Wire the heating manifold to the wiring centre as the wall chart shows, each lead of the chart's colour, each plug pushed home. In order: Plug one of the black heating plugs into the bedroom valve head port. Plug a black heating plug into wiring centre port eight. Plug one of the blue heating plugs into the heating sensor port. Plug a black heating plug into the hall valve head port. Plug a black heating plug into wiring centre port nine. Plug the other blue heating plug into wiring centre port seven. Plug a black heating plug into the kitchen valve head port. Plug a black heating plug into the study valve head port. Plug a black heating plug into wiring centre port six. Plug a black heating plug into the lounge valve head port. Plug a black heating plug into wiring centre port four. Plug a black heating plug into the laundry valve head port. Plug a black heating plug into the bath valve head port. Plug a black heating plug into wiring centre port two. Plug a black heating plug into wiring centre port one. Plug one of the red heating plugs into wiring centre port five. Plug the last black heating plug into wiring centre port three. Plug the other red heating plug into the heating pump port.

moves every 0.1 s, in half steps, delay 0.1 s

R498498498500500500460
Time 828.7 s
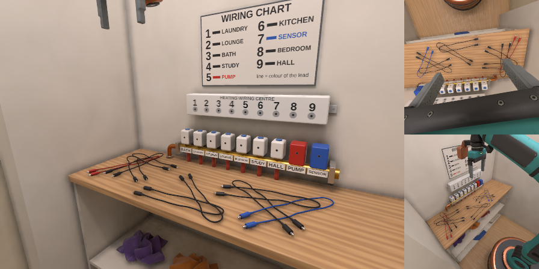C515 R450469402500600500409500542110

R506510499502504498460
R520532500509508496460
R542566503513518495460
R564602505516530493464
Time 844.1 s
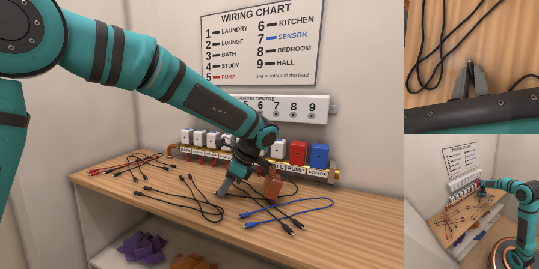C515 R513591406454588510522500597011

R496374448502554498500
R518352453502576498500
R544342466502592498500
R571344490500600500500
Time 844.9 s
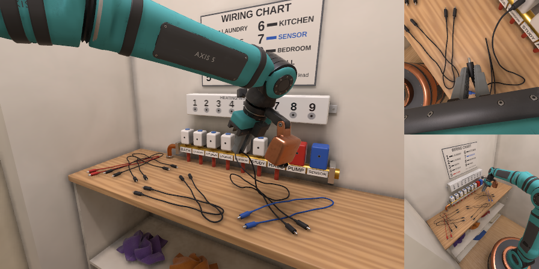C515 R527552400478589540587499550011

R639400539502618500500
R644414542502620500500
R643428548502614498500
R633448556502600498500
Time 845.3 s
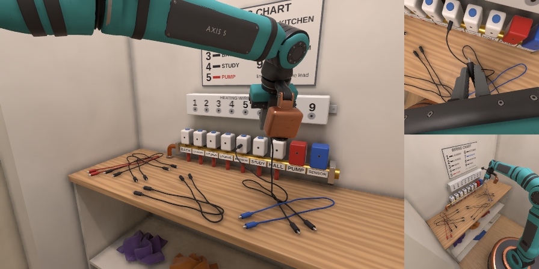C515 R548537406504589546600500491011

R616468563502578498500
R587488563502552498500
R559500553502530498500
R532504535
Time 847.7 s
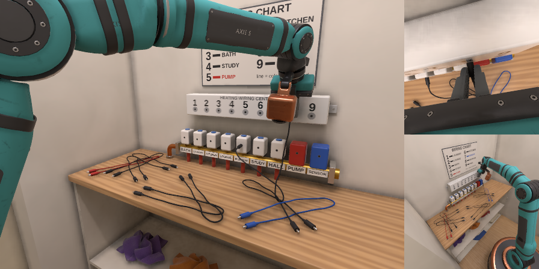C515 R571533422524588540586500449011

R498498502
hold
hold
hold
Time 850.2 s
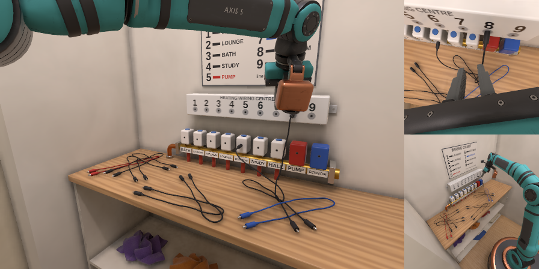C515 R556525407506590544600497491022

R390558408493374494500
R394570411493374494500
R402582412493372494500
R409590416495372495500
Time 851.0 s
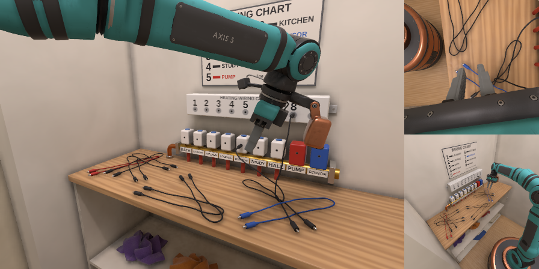C515 R529549383466593517534495594022

R514636472490388516500
R526632491490404516500
R529610506491432513500
R523584515494458507500
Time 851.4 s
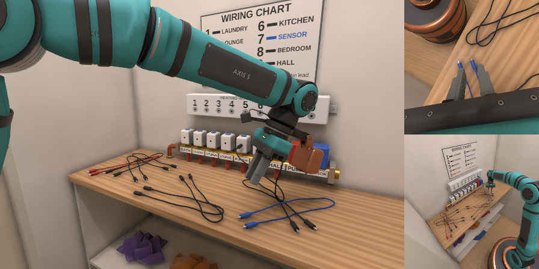C515 R530570378457590491477499597022

R516552513
hold
hold
hold
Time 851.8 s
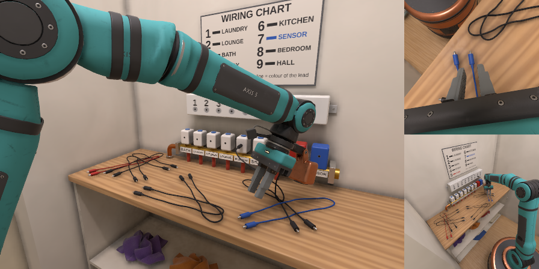C515 R533579380456588483464500593022

hold
hold
R482516490500504500500
R469534483500506500500
R461550480500508500500
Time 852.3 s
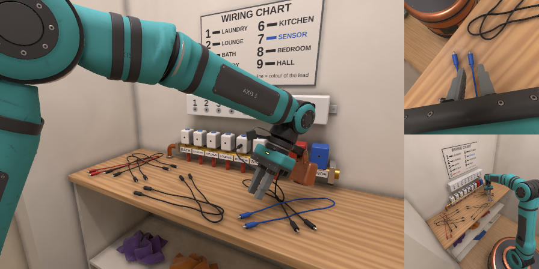C515 R532580380456588484465500594022

R464554484500508500500
R475552491
R485546495
R492534498
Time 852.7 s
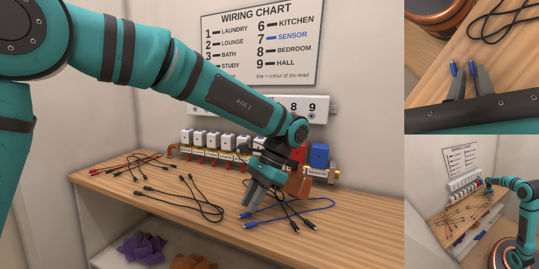C515 R528588378455588485469500595022

R496524499
hold
hold
hold
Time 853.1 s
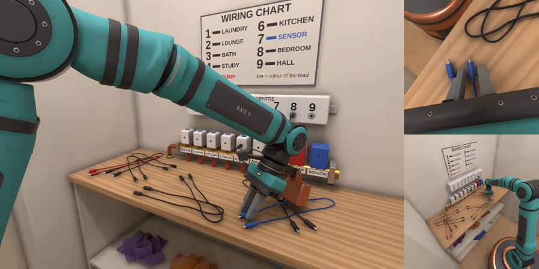C515 R527592378455588485469500595022

hold
R498498498500500500478
hold
hold
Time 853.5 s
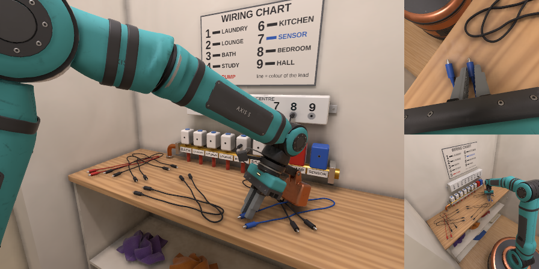C515 R527593378455588485469500595012

hold
R498492500
R495472497500502498500
R491440492501510494500
R484396489505530485500
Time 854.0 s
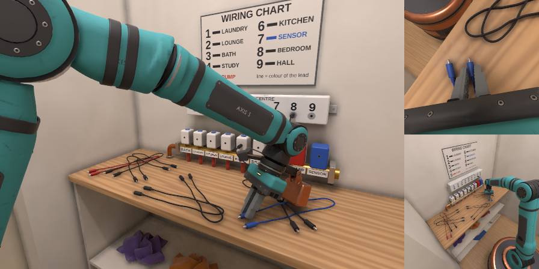C515 R527592378455588485469500595012

R480356486510552473500
R490332482509580467500
R506326479507600465500
R542344476503616476500
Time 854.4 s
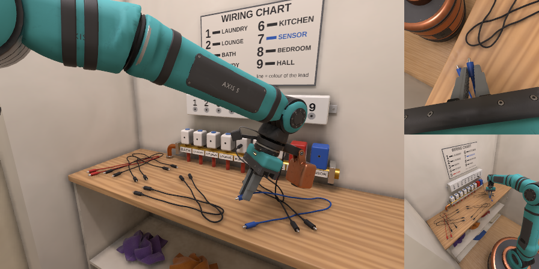C515 R526578376461592494484500599012

R578366477502624488500
R610398482506626501500
R632426493510628510500
R641456509513626515500
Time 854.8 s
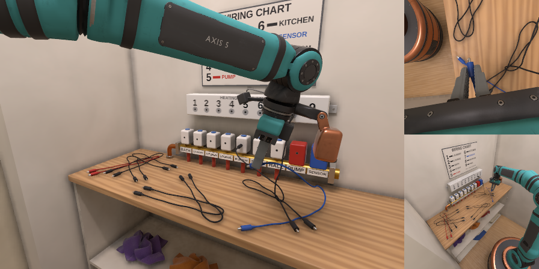C515 R534553373477596517549496587012

R645484530517626516500
R640510553521626515500
R633532576524628511500
R627550596525628505500
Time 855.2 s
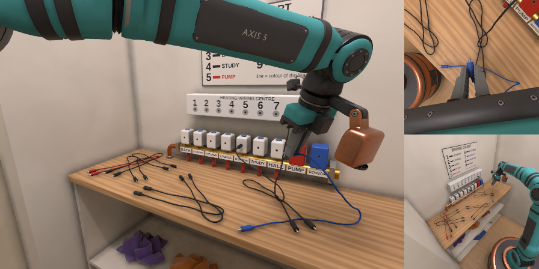C515 R553548374486593534589497546012

R622560611524624501500
R611564617523610499500
R597562614519590496500
R574550599513560497500
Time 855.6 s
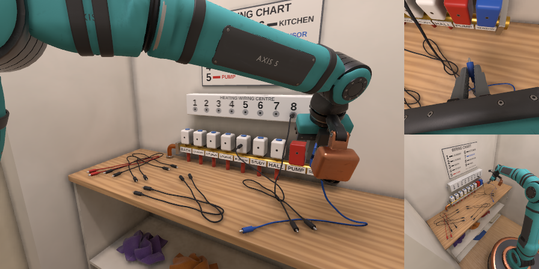C515 R575557390513587547597499475012

R553538578507536495500
R531522549
R515510528
hold
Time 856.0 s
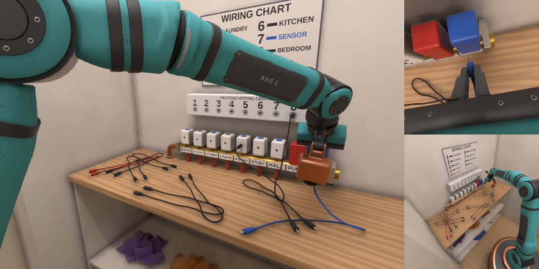C515 R586564403527584546586500450012

hold
hold
hold
hold
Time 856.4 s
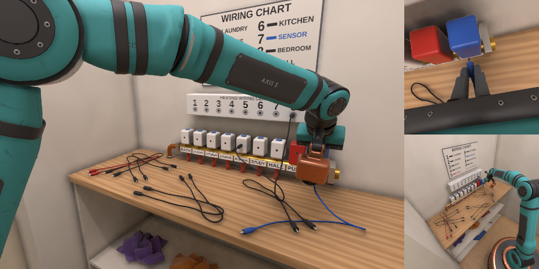C515 R586565405528584546586500449012

R500496502502500500500
R503496505
R506496509
R506496511
R505496513500500498500
R505496513
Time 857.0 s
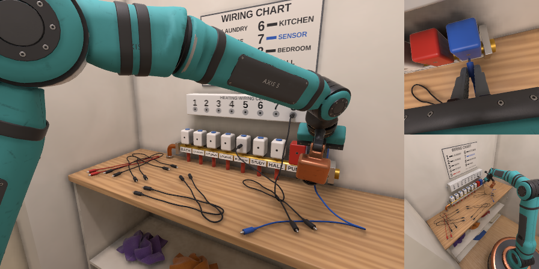C515 R587565406528584547586500449012

R506496511
R506496511
R507498516
R507498516
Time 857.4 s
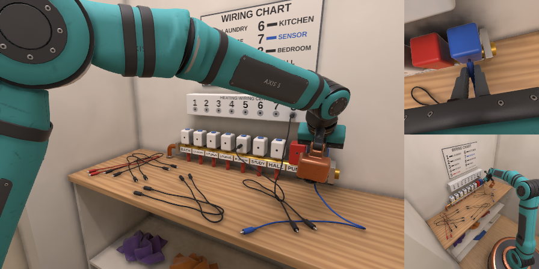C515 R588565408528584547586500449012

hold
hold
R501498504
R498498500
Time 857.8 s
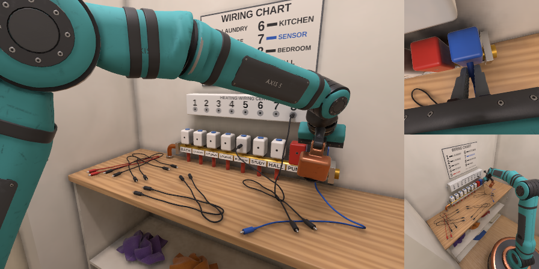C515 R589565409528584547586500449012

hold
hold
R498496500
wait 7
R498496500500500500510
hold
hold
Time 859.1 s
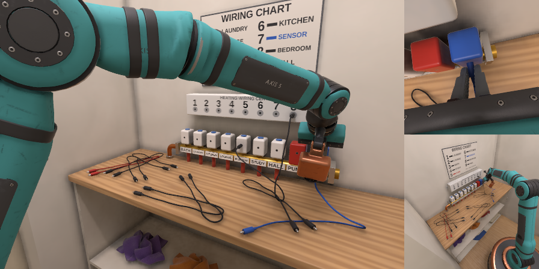C515 R589565409528584547586500449015

hold
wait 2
R486488481500496500500
R471478461500488502500
R447462432495464503500
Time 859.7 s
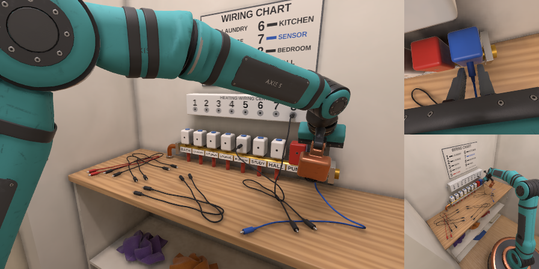C515 R589564408528584547586500450022

R429454410489438506500
R418450403482412507500
R415454405478394508500
R416458413474384505500
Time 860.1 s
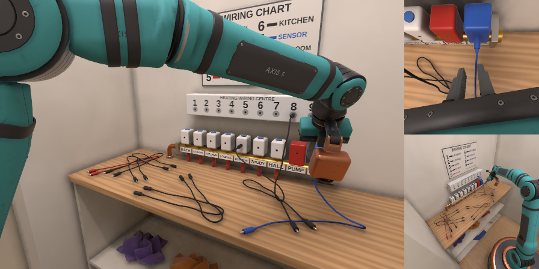C515 R579558396511587548598500478022

R419464416473380503500
R423466419474380499500
R424468421474380497500
R426470423475380493500
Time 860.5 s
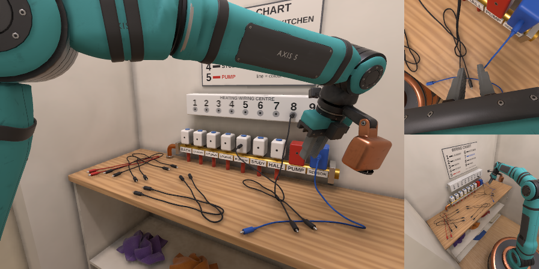C515 R567553384485593534593501538022

R425472427476378489500
R427474430477378483500
R426478432480378479500
R426482434484378478500
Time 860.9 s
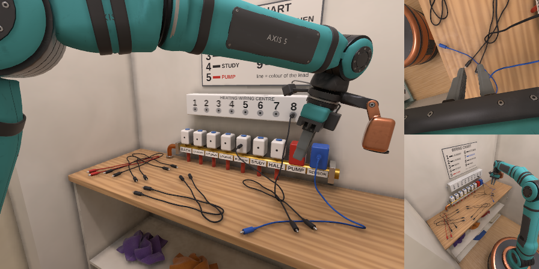C515 R558550374477597513560504580022

R427486438488378477500
R428492442493380476500
R429496447497380477500
R432504453500380480500
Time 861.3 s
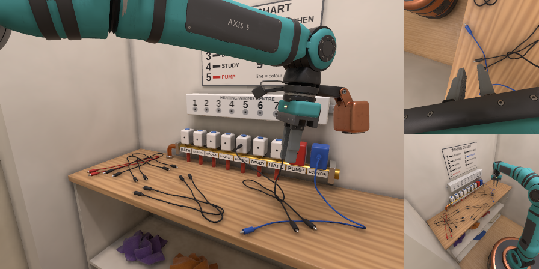C515 R546548364489599492493507600022

R437510458501378484500
R450522467502378490500
R463534480498380498500
R488552498488384510500
